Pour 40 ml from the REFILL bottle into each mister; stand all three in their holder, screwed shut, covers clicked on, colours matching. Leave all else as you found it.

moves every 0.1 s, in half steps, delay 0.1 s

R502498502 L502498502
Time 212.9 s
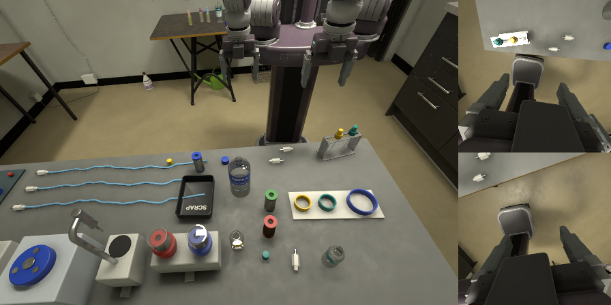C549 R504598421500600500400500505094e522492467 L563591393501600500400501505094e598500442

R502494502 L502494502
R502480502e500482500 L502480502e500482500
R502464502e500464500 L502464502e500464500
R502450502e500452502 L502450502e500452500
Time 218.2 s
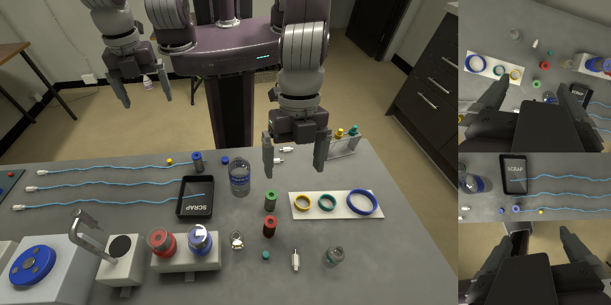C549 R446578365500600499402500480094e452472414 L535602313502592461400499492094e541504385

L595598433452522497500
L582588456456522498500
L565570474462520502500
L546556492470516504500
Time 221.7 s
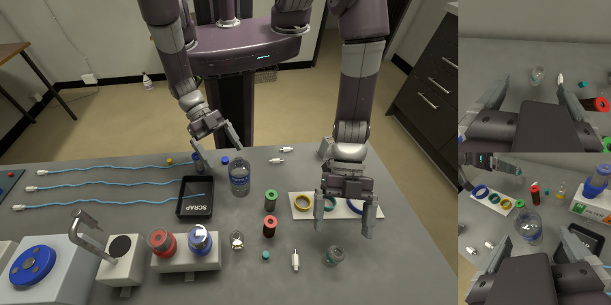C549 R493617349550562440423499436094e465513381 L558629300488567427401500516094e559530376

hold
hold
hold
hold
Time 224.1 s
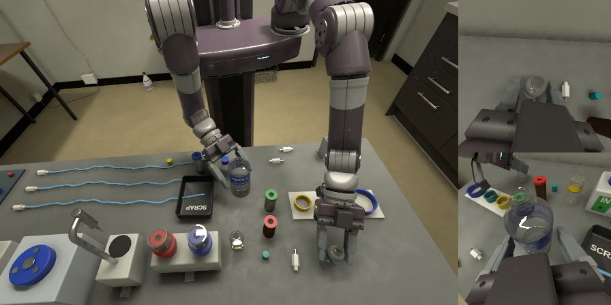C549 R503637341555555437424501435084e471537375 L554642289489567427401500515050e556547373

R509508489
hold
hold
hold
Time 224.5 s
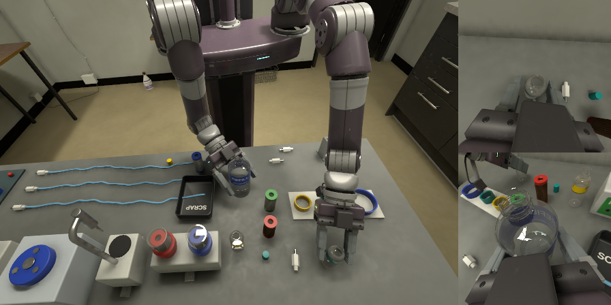C549 R505639339555555437424501435084e472539375 L554642289489567427401500515050e556547373

R500498502500500500460 L498498502500500500460
R500498502500500500460 L498498502500500500460
R500498502500500500460 L500498502500500500464
R500498502500500500490 L500498502
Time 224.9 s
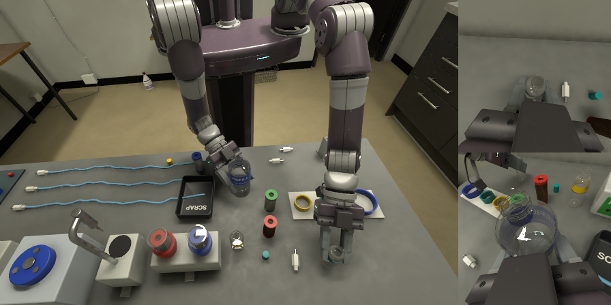C549 R505639339555555437424501435064e472538375 L554642289489567427401500515034e556547372

R500498502500500500490
R500498502500500500490
hold
hold
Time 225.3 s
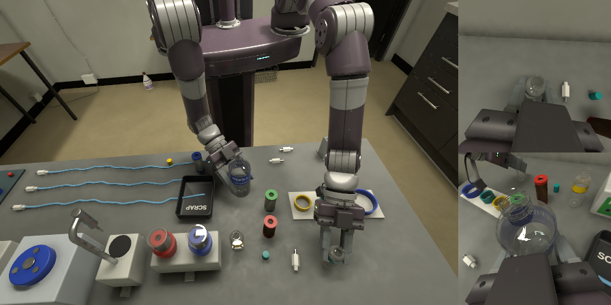C549 R505639339555556437424500435063e473538375 L554642289489567427401500515033e556547372

hold
hold
R500492502 L500490502
R498484502 L498478504500502500500
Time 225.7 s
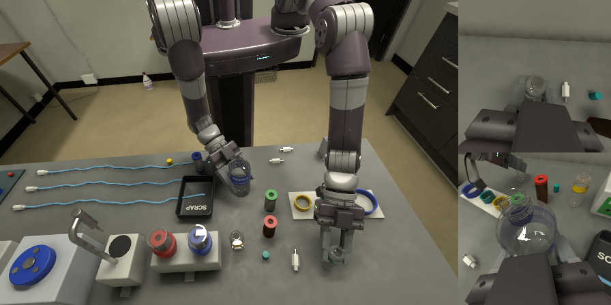C549 R505639339555556437424501435063e473538375 L554642289489567427401500515033e556547372

R498468504498498502500 L493460514502504500500
R495450510496494504500 L484448531504506498500
R491430521490490507500 L469438556508514496500
R486418529487484511500 L454436579512520495500
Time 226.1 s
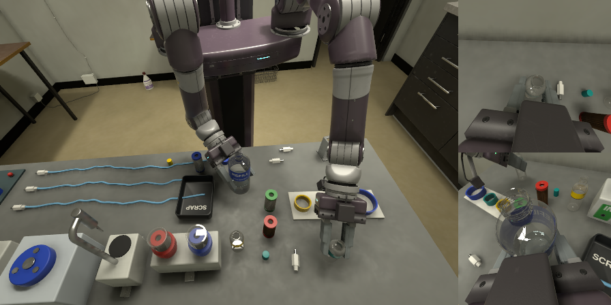C549 R504633340555556438426499433063e472532376 L553635291487568428402500518033e555538373

R482416535485480515500 L445438595516524493500
R482422535483480515500 L439440603518526493500
R488440529487484511500 L440442605518528493500
R493460518490490507500 L440442605518528493500
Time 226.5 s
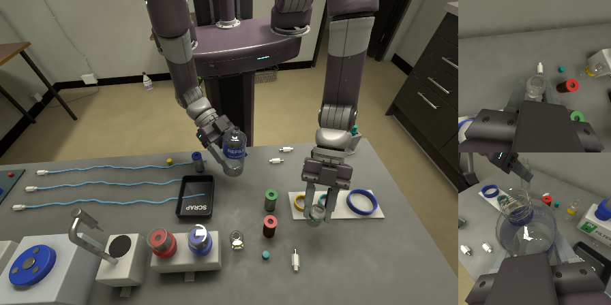C549 R500615347557555439436483425063e466514383 L541621312479576439406503535033e550512381

R496480508 L440442607520528493500
R498492504498498502500 L442442605520526495500
R500498502 L445444603518526495500
L449448597516524495500
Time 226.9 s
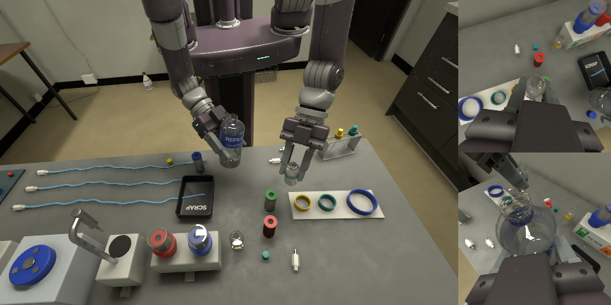C549 R499612349558555440439479423063e465512384 L531610330474583451413502550033e546499389

R500498502 L460460574512520495500
L475476549510514497500
L487488527
L497496510502502500500
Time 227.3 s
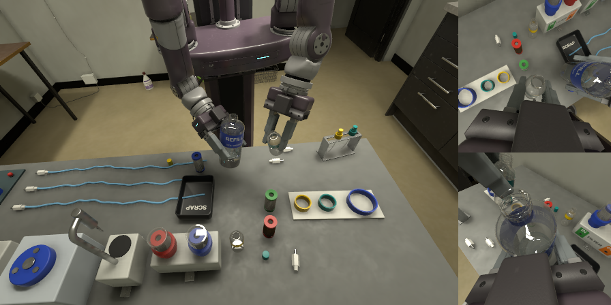C549 R499612349558555440439479423063e465512384 L523601346471588462421501562033e542488397

hold
hold
R500494494494500502500
R501488482488500509500
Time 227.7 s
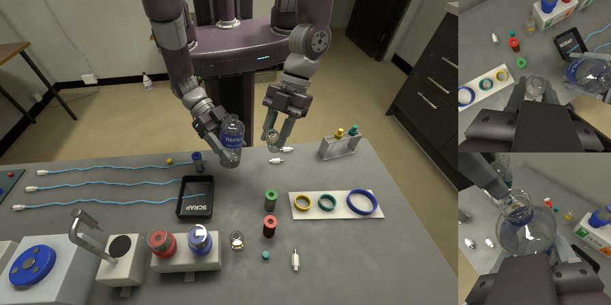C549 R499612349558555440439479423063e465512384 L522601346471588463422500562033e542487398

R504480464481500515500
R505474450473500521500 L500498502
R505468440467500526500
R505466436463500528500
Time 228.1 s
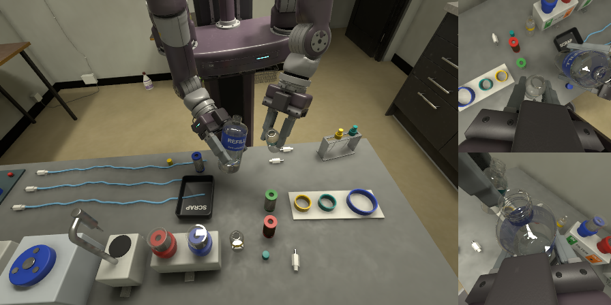C549 R500608340552551431443460428063e468510386 L522601346471588463422500562033e542487398

R507464436464500530500
R507466442464502530500
R510466453463502528500
R514466463463500528500
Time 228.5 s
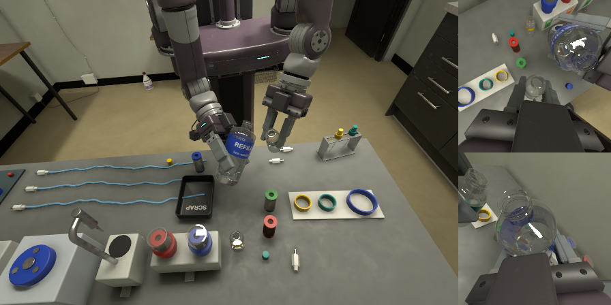C549 R502601327542541419454433442063e473510387 L522601346471588463422500562033e542487398

R516468471463500528500
R517468477463500528500
R515470481465500528500
R513470485467500526500
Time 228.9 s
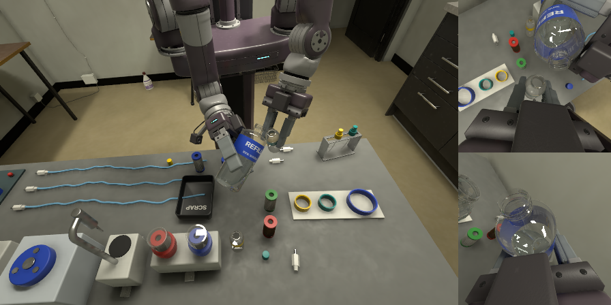C549 R505595321535527410470412462063e478513387 L522601346471588463422500562033e542487398

R510472493469500524500
R506472498473500521500
R502476502477500519500
R500480504479500515500
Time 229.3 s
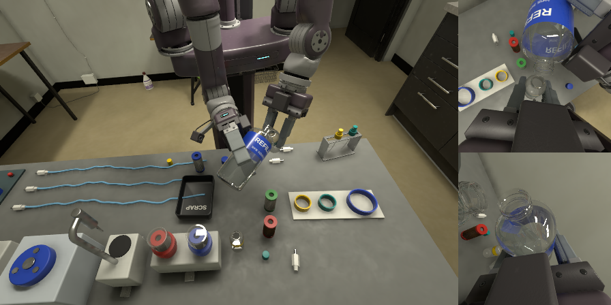C549 R507590319532515406484403479063e480515388 L522601346471588463422500562033e542487398

R500482504483500513500
R500484504485500511500
R500486502488500509500
R500490502490500507500
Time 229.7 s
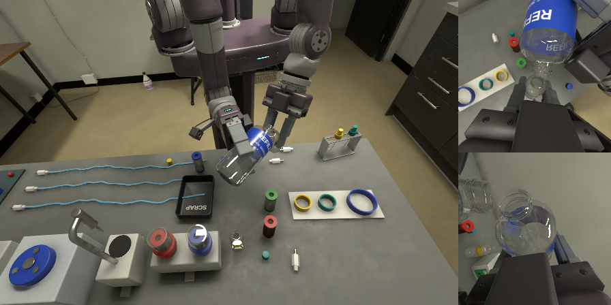C549 R507586319530505405495400493063e481517388 L522601346471588463422500562033e542487398

R500492502494500504500
R500494504496500502500
hold
hold
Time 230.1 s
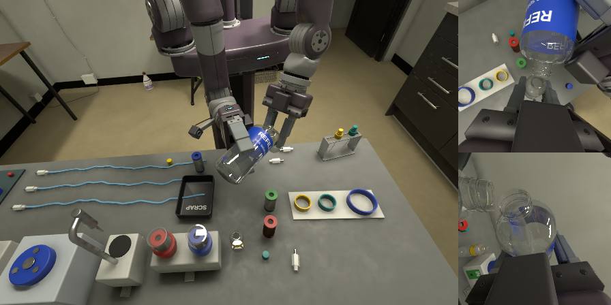C549 R507585319530502405498400497063e481518388 L522601346471588463422500562033e542487398

hold
hold
hold
R500498502
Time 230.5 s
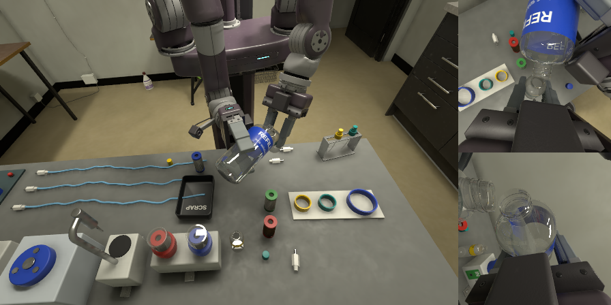C549 R507585319530502405498400497063e481518388 L522601346471588463422500562033e542487398

hold
R500494502496500502500
R500490502494500504500
R500488502492500506500
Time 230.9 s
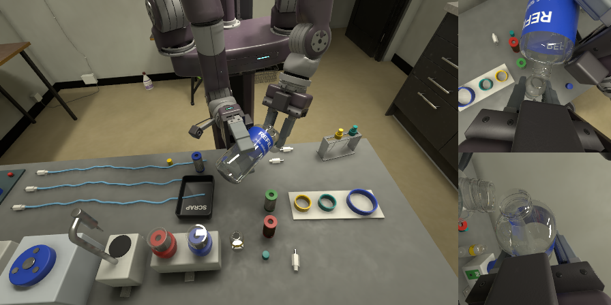C549 R507585319530501405499400499063e481518388 L522601346471588463422500562033e542487398

R500488502492500506500
R500492502494500504500
hold
hold
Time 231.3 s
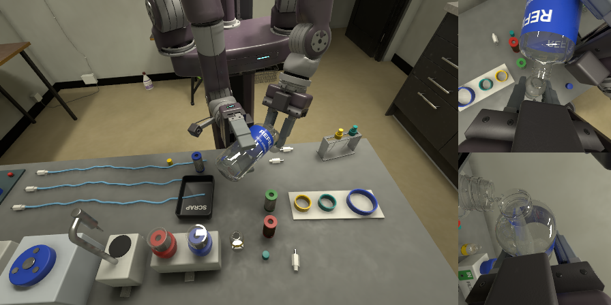C549 R507583319530498405502400503063e481518388 L522601347471588463422500562033e542487398

hold
R500496502498500500500
hold
hold
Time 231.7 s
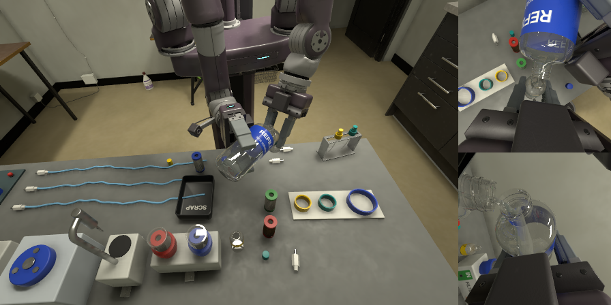C549 R507583319530497405503400504063e482518388 L522601346471588463422500562033e542487398

hold
hold
R498496504
hold
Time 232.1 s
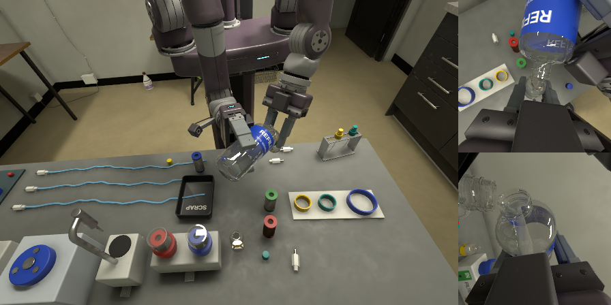C549 R507583319530497405503400504063e482518388 L522601346471588463422500562033e542487398

R500496502498500502500
hold
hold
hold
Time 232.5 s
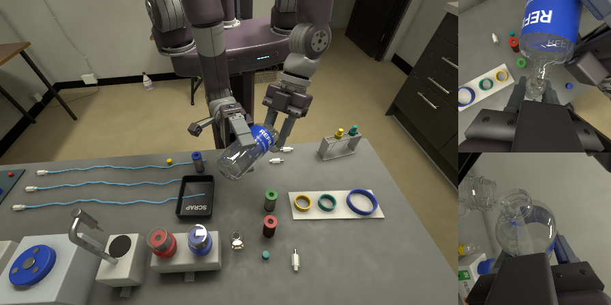C549 R507583319530497405504400505063e482519388 L522601347471588463422500562033e542487398

hold
hold
hold
R498496502
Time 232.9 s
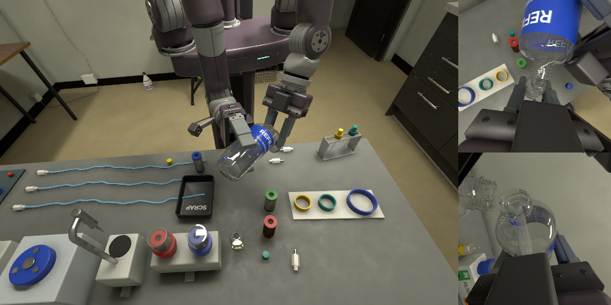C549 R507583319530497405504400505063e482519388 L522601346471588463422500562033e542487398

hold
hold
R500498502498500500500
hold
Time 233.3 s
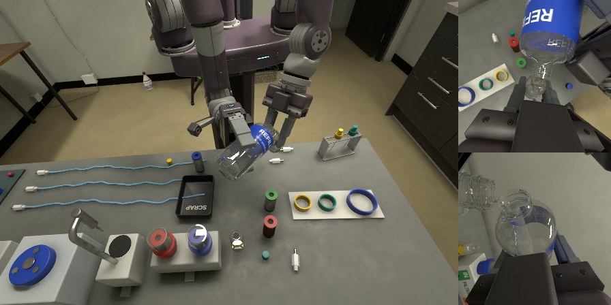C549 R507583319530497405504400505063e481518388 L522601346471588463422500562033e542487398

hold
R500496502
hold
hold
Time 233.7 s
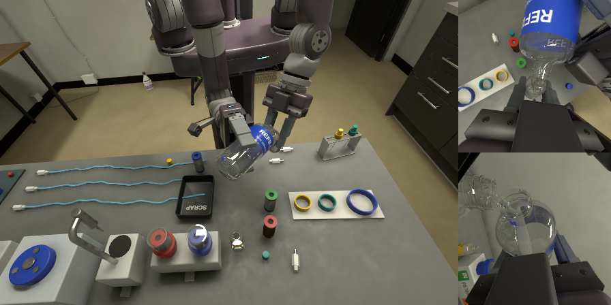C549 R507582319530496405504400505063e481519388 L522601346471588463422500562033e542487398

hold
hold
hold
hold
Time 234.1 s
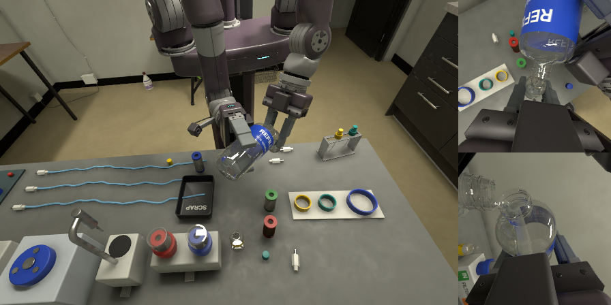C549 R507582319530496405504400505063e481519388 L522601346471588463422500562033e542487398

hold
hold
hold
hold
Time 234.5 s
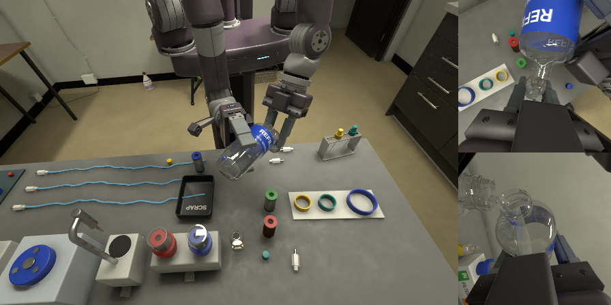C549 R507582319530496405504400505063e481519388 L522601346471588463422500562033e542487398

R500496504498500502500
hold
hold
hold
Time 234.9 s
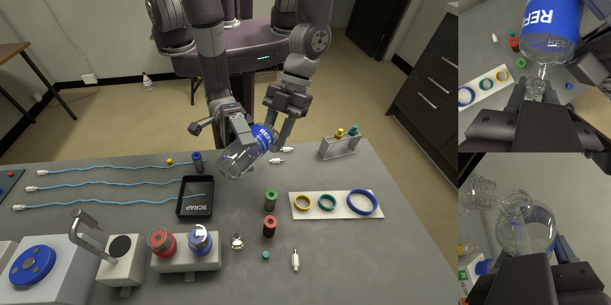C549 R507582319530496405505400506063e482519388 L522601346471588463422500562033e542487398

hold
hold
hold
hold
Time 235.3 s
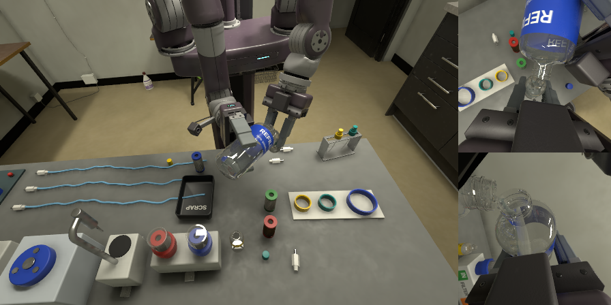C549 R507582319530496405505400506063e482519388 L522601346471588463422500562033e542487398

R500496502
R500496502498500500500
hold
hold
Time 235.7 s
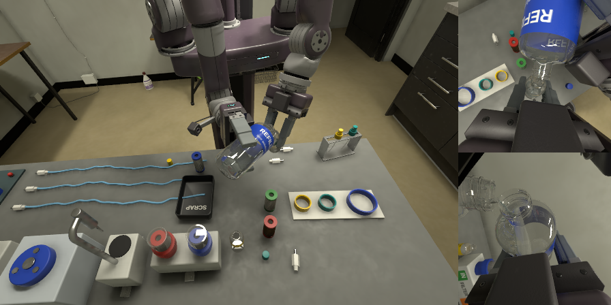C549 R508582319530495405505400507063e482519388 L522601347471588463422500562033e542487398

hold
hold
R498496502500500502500
hold
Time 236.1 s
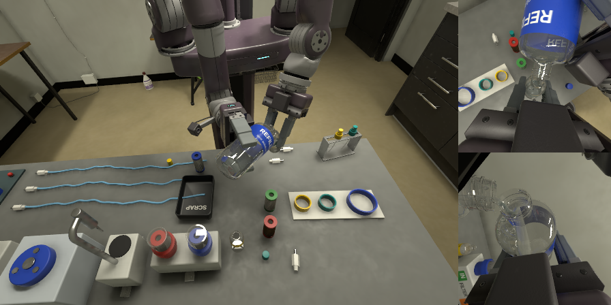C549 R508582319530495405505400507063e481519388 L522601346471588463422500562033e542487398

R500496502498500500500
hold
hold
hold
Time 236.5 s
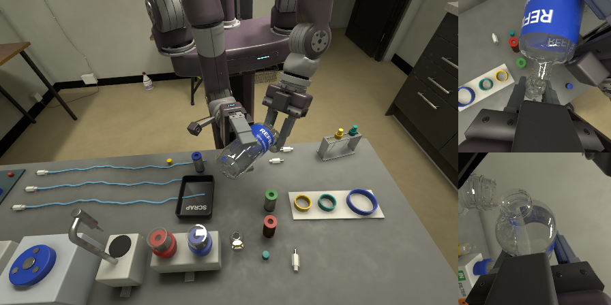C549 R507582319530494405506400508063e482519388 L522601346471588463422500562033e542487398

hold
hold
hold
R498502502504500498500
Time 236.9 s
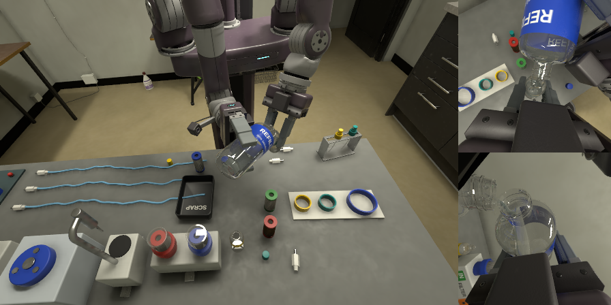C549 R507582319530494405505400508063e482519388 L522601346471588463422500562033e542487398

R498506502508500496500
R498510500510500493500
R498508500508500492500
R500504502506500494500
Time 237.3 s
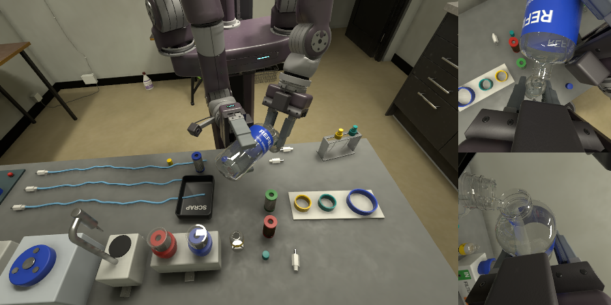C549 R507584319530498405502400502063e481518388 L522601347471588463422500562034e542487398

R500500502
hold
hold
hold
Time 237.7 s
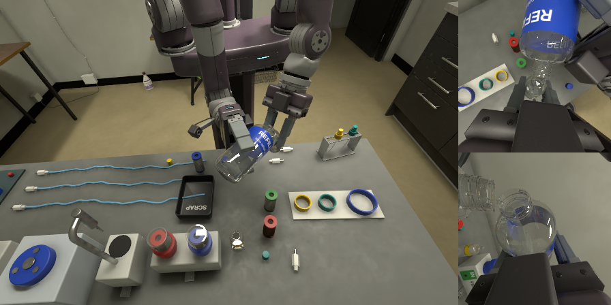C549 R507584319530500405500400501063e481518388 L522601346471588463422500562034e542487398

hold
hold
hold
hold
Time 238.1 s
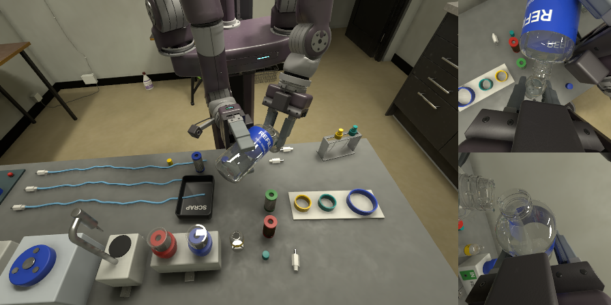C549 R507584319530499405500400501063e481518388 L522601346471588463422500562034e542487398

hold
hold
hold
hold
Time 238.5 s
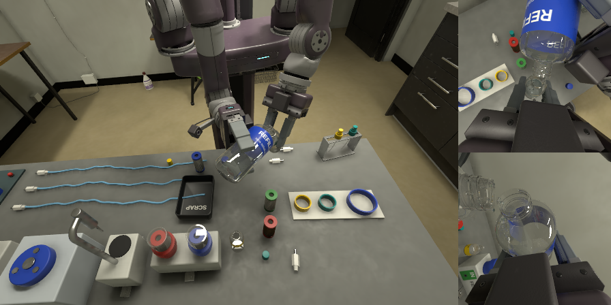C549 R507584319530499405500400501063e481518388 L522601346471588463422500562034e542487398

hold
hold
hold
hold
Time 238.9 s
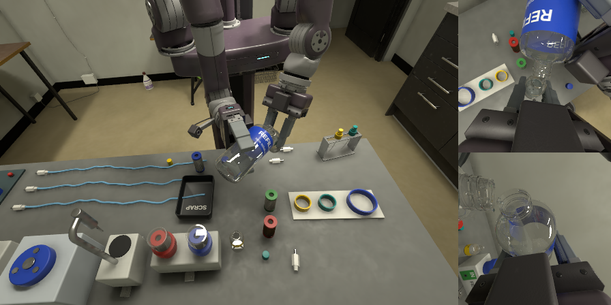C549 R507584319530499405500400501063e481518388 L522601346471588463422500562034e542487398

R500496504498500502500
R500494504496500504500
R500492504494500504500
R500490504494500504500
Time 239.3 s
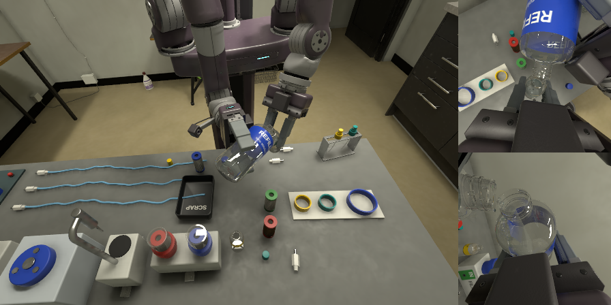C549 R507584319530499405502400502063e481518388 L522601346471588463422500562034e542487398

R500490504494500506500
R500488502494498506500
R500492502
R500496502498500500500
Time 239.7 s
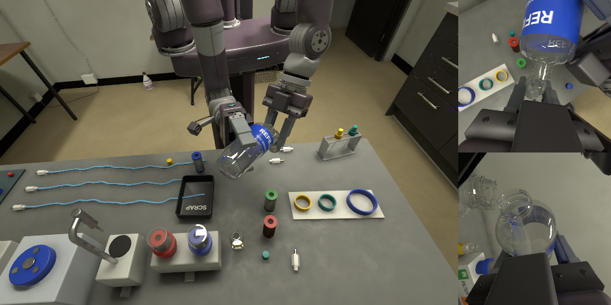C549 R507582319531496405506400506063e481518388 L522601347471588463422500562034e542487398

hold
hold
R500498502498500500500
hold
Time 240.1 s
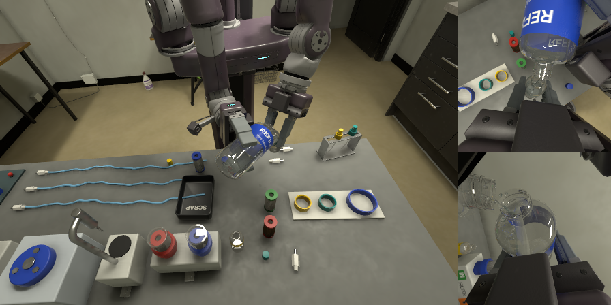C549 R508582319531495405506400507063e481519388 L522601346471588463422500562034e542487398

hold
hold
R498500502504500498500
R498504502508500496500
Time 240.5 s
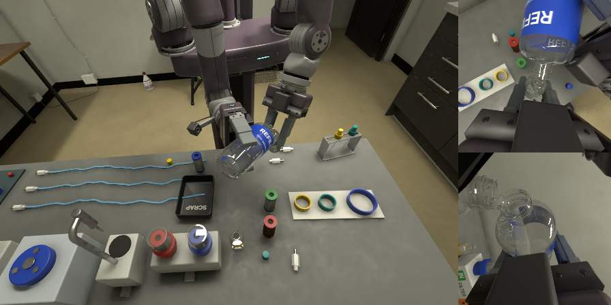C549 R508582319531495405506400507063e481519388 L522601346471588463422500562034e542487398

R498508500508500494500
R498508500508500494500
R498504502506500496500
R500500502
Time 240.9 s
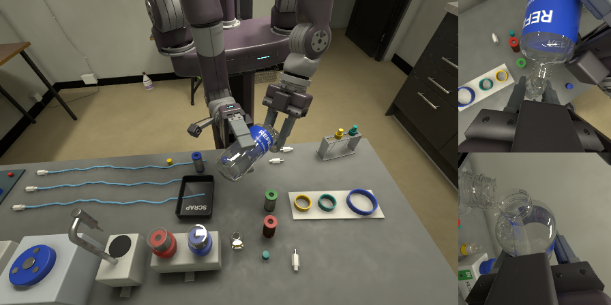C549 R507584319531499405502400502063e481518388 L522601347471588463422500562034e542487398

hold
hold
hold
hold
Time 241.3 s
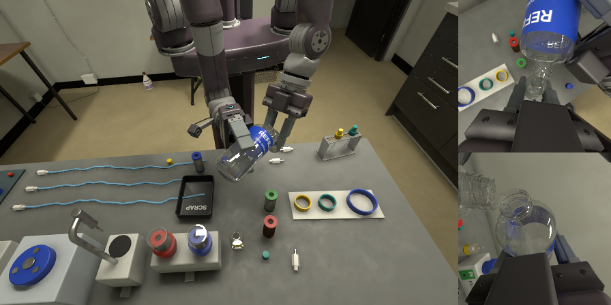C549 R507584319531500405501400501063e481518388 L522601346471588463422500562034e542487398

hold
hold
hold
hold
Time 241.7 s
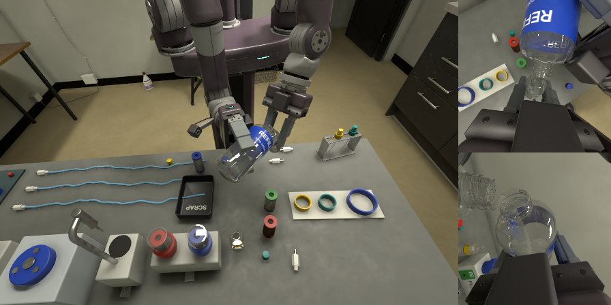C549 R507584319531500405501400501063e481518388 L522601346471588463422500562034e542487398

hold
hold
hold
hold
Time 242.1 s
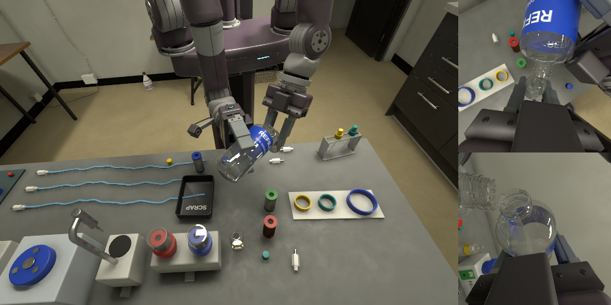C549 R507584319531500405501400501063e481518388 L522601346471588463422500562034e542487398

hold
hold
hold
hold
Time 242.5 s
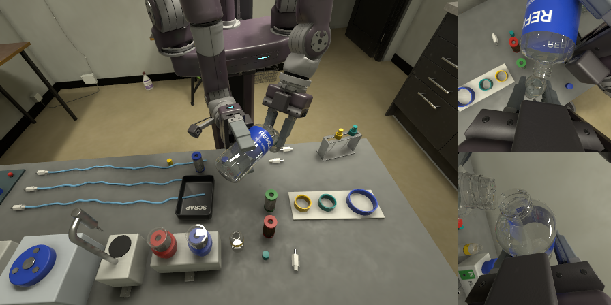C549 R507584319531500405501400501063e481518388 L522601346471588463422500562034e542487398

hold
hold
R500500502504500496500
R498504502508500492500
